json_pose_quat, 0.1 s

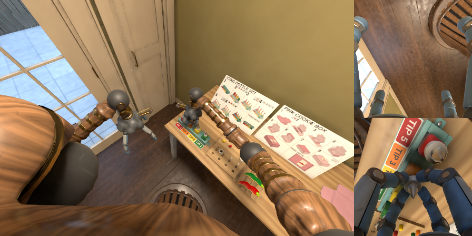R 642 72 105, 0 0 -100, 71 -70 0, 28, tips 0 -24 179, 24 -2 179, 3 24 179, -24 2 179. L 365 341 268, -1 0 -100, 0 -100 0, 195, tips 0 110 179, 110 0 179, 0 -110 179, -110 0 179. Base. Camera 104 24 935, 53 16 -83, 29 -96 0
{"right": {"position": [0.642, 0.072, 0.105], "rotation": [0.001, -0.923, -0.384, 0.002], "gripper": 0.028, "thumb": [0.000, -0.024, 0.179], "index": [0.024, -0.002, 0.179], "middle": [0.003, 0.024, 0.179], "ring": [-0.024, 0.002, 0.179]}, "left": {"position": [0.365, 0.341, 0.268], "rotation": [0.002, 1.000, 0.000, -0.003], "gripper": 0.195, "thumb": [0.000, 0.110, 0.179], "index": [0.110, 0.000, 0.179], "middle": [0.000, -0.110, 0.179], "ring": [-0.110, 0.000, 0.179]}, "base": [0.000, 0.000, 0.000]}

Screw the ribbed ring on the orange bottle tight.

{"right": {"rotation": [0.001, -0.950, -0.311, 0.003], "gripper": 0.013, "thumb": [0.000, -0.014, 0.174], "index": [0.012, 0.007, 0.173], "middle": [-0.006, 0.009, 0.171], "ring": [-0.009, -0.006, 0.171]}, "left": {"rotation": [0.001, 1.000, 0.000, -0.002]}}
